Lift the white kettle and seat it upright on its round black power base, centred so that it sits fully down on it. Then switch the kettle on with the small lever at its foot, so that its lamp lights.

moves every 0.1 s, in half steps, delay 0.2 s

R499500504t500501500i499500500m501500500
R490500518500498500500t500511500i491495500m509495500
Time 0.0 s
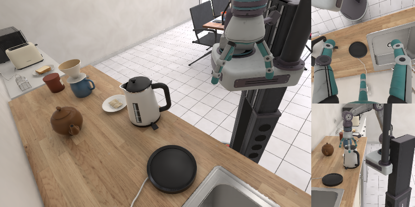C540 R542560346500600501496501400120t500431623i559534623m441534623e562485398

R476502544500494500500t500510503i487493504m513493504
R460504571500492500500t500502500i497498500m503498500
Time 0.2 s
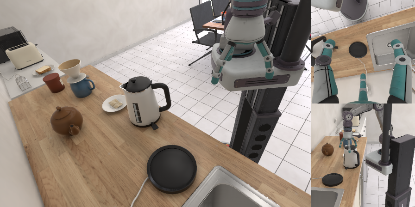C540 R542560347500600501496501400120t500432623i558534623m442534623e562485398

R448506591500492500500t500500499i499499499m501499499
R443506602i501501498m499501498
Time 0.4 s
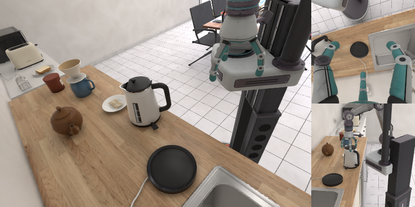C540 R538560354500600501500501400104t500440625i550529625m450529625e562484403

R441508606500498500500t500502499i499500499m501500499
R441508606500500500500t500505501i495497501m505497501
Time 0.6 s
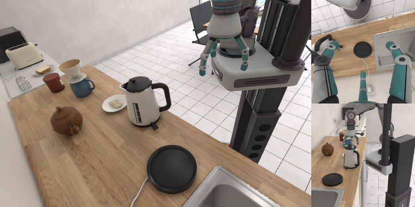C540 R533561364500600501502501400105t500439624i551529624m449529624e562483409

R441508606500502500500t500519501i477487500m523487500
R443506606500506500500t500502500i499499500m501499500
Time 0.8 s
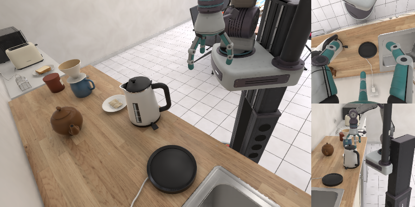C540 R527562374500600500502500400103t500441624i550529624m450529624e563482413

R441506606500508500500t500508500i490494500m510494500
R441508606500508500500t500491498i512507498m488507498
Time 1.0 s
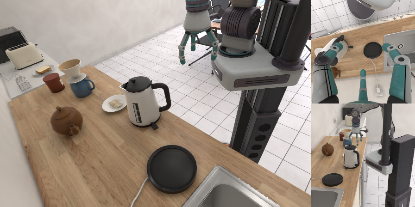C540 R521562385500600500500500400078t500451625i538522625m462522625e564482416

R440508608500508500500
R440508608t500493499
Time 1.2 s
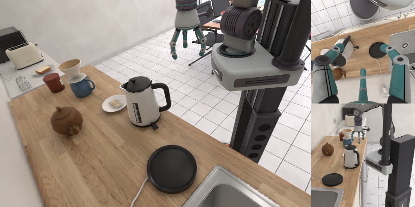C540 R516563395500600500497500400082t500450624i540523625m460523625e563482417

R440508608500504500500t500497500
R446506601
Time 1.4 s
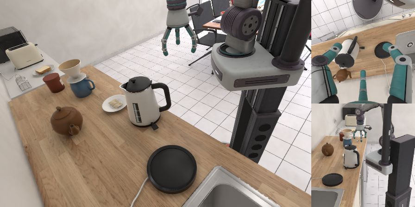C540 R510564406501600500495500400099t500443623i548528623m452528623e560482418

R453506588500500502500
R463504568500498502500
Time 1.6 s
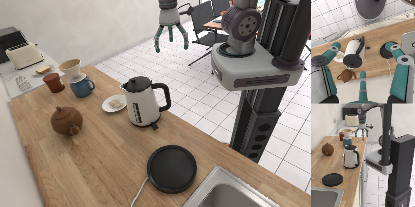C540 R504565416501600500494500400102t500442623i550529623m450529623e556483419

R473504549500496502500
R484502529
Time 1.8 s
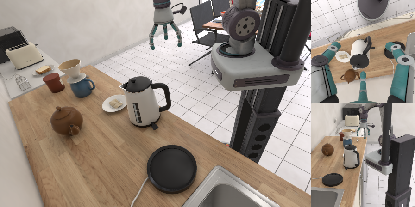C540 R501565423501600500495500400102t500442623i550529623m450529623e552484421

R493500515
hold
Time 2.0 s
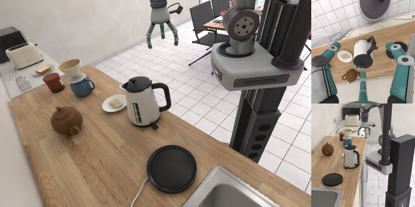C540 R499566426501600500496500400102t500442623i550529623m450529623e550484422

hold
hold
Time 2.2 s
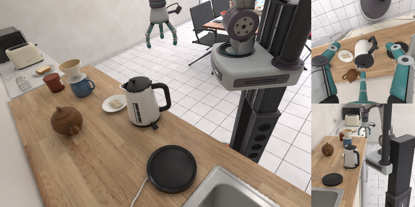C540 R498565427500600500496500400102t500442623i550529623m450529623e550484422

hold
hold
R501500504
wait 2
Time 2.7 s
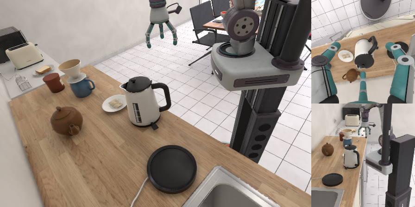C540 R498565427500600500496500400102t500442623i550529623m450529623e550484422

hold
R500502502
R500512502e500512500
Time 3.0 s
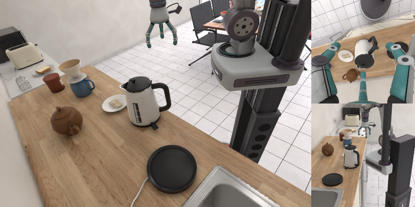C540 R499565427500600500496500400102t500442623i550529623m450529623e550484422

R500524502e500524500
R501536504e500538500
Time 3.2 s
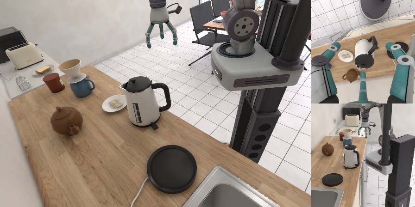C540 R498566427500600500496500400102t500442623i550529623m450529623e550485422

R501544504e500542500
R500554502e496546501
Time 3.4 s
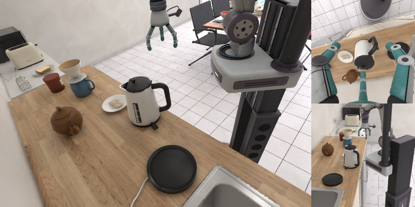C540 R498570427500600500496500400102t500442623i550529623m450529623e550488422

R500554502e496546499
R500548502e498546500
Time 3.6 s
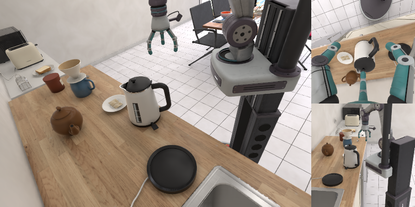C540 R499574427500600500496500400102t500442623i550529623m450529623e550491422

R502542502e502544500
R502542502e500544500
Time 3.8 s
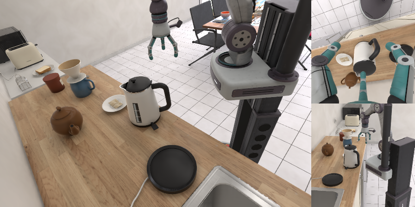C540 R498581427500600500496500400102t500442623i550529623m450529623e549498422

R502542502e500544500
R500544502e500544500
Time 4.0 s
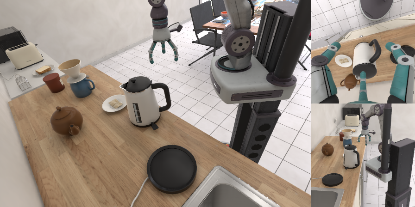C540 R499585427500600500496500400102t500442623i550529623m450529623e550502422

R500544502e500544500
R500546502e500544500
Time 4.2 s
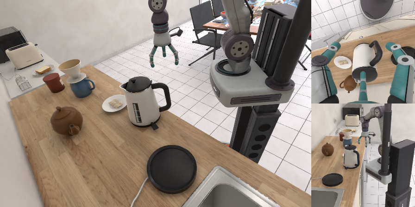C540 R498589427500600500496500400102t500442623i550529623m450529623e550507422

R499544504e500544500
R501544504e500544500
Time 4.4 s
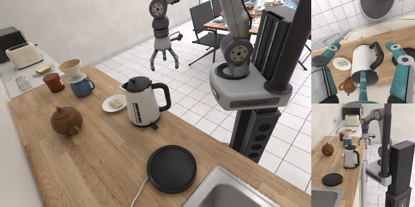C540 R498594427500600500496500400102t500442623i550529623m450529623e549511422

R502542502e502544500
R500542502e502544500
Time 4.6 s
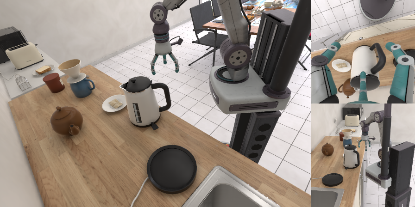C540 R498597427500600500496500400102t500442623i550529623m450529623e549513422

R500542502e500544500
R500542502e500544500
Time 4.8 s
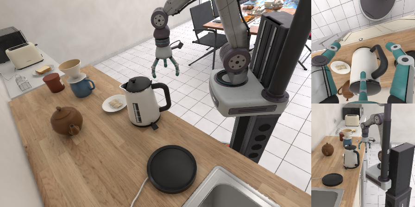C540 R498603427500600500496500400102t500442623i550529623m450529623e550520422

R502542502e502544500
R502536502e504544499
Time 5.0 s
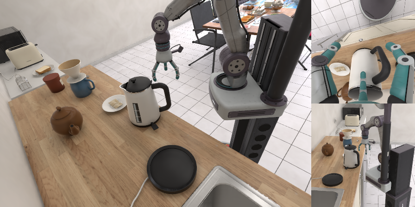C540 R498606427500600500496500400102t500442623i550529623m450529623e549522422

R502526502e504536499
R500512502e502520500
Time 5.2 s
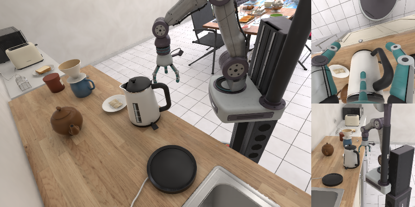C540 R498611427500600500496500400102t500442623i550529623m450529623e550529422

hold
hold
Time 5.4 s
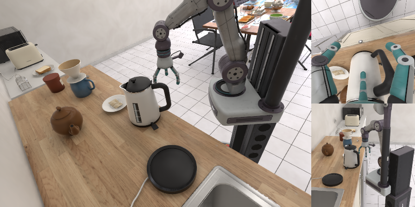C540 R498613427500600500496500400102t500442623i550529623m450529623e550532422

hold
hold
R495502493
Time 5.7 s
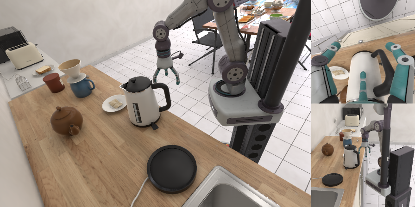C540 R498613427500600500496500400102t500442623i550529623m450529623e550532422

R487502483
R472502476
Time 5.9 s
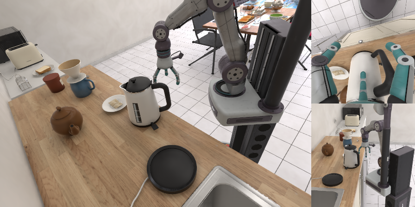C540 R498613427500600500496500400102t500442623i550529623m450529623e550532422

R461500473
R454500474
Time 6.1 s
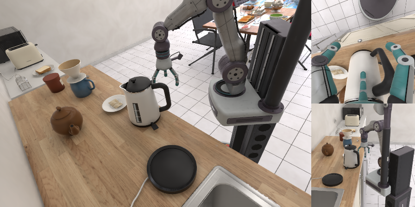C540 R496613424500600500496500400102t500442623i550529623m450529623e548532421

R454500476
R458500479
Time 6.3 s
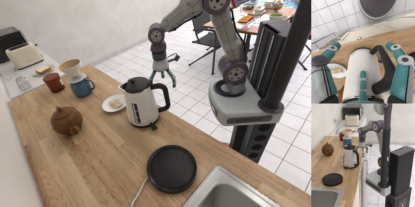C540 R491613421500600500496500400100t500442623i550529623m453527624e544534420

R465500482m496502499
R474502488
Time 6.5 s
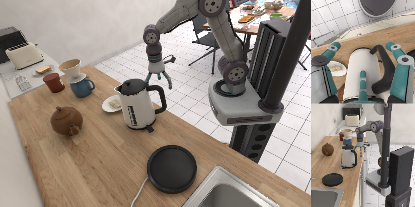C540 R487613419500600500496500400100t500442623i550529623m453527624e540535420

R481502492m495503499
R489500496
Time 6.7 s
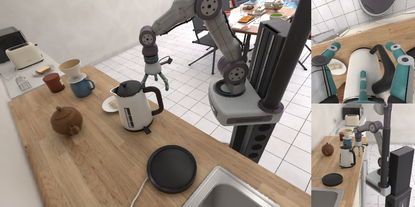C540 R484613417500600500496500400101t500442623i550529623m452528623e538536419

Rm495503499
hold
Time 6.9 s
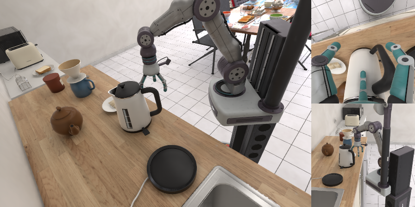C540 R483613416500600500496500400102t500442623i550529623m451528623e537537419

hold
R502498498499510504500t500506500i495497500m502499499
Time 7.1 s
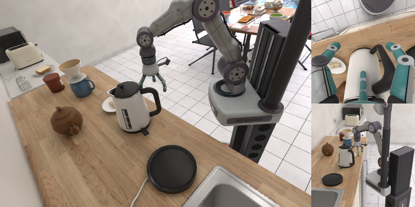C540 R483613416500600500496500400102t500442623i550529623m451528624e537537419

R503494497498520508500m503498500
R508492493497528512500i496498500m504498500
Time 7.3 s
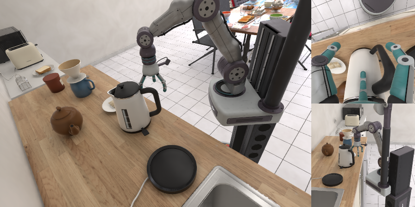C540 R483613416499600500494500400100t500443623i549528623m451528623e537537419

R510492490497534516500t500505500i491495501m509495501
R511490488495536515500t500513500i481489500m519489500
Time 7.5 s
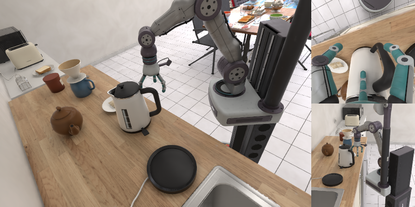C540 R483612415495600500485499401093t500447623i546526623m453527623e540535418

R510490490493536515500t500499500i497498500m503498500
R510490490493536515500i507504500m494503500
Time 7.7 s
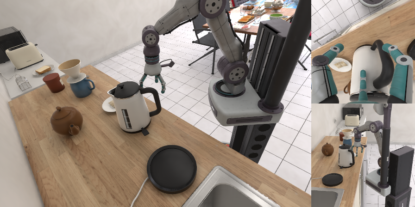C540 R484611414490599499472496404079t500452623i539522624m460523624e543534418

R510490490491536514500
R509490488491536514500m494504499
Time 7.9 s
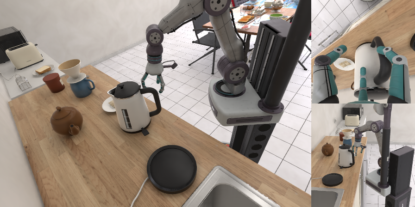C540 R485610413484599499460493408080t500450624i538522624m461523624e547533418

R509490488488536516500
R509492488486536516500
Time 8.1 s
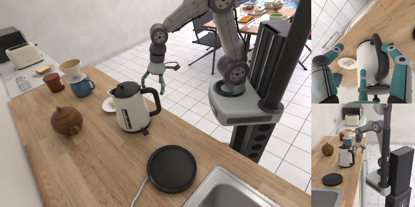C540 R485610412480598498452489413089t500448623i544525624m456525624e549532418

R509492488487534514500
R509490488485534513500
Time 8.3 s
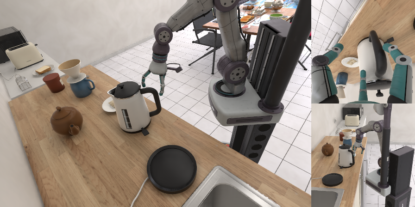C540 R486609410473596497440481422091t500448623i545526624m455526623e554531418

R509490488483534513500
R511490488483534513500
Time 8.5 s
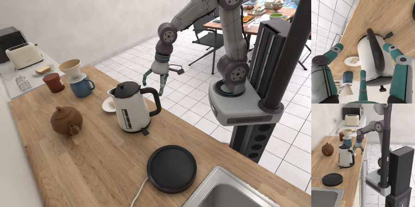C540 R487608409468595496432474431092t500448623i545526624m455526623e557530418

R509492488481532512500
R509492488481532512500
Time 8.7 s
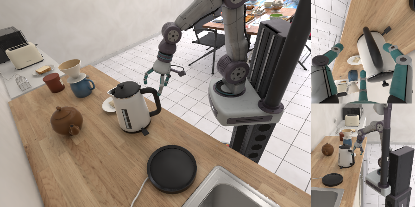C540 R488607407463593495426467442092t500448623i545526624m455526623e560530419

R508492490479532512500
R508490490479532512500
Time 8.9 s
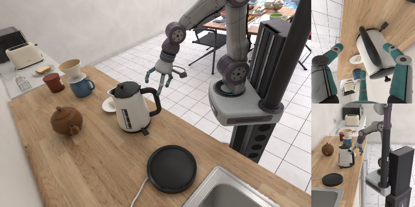C540 R489606406458591493421460453092t500448623i545526624m455526623e563529419

R508490490477530511500
R508492490479526510500
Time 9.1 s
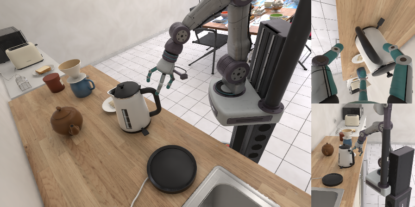C540 R489605405453588492419453465092t500448623i545526624m455526623e566529419

R506494491482522508500
R505496495487516505500
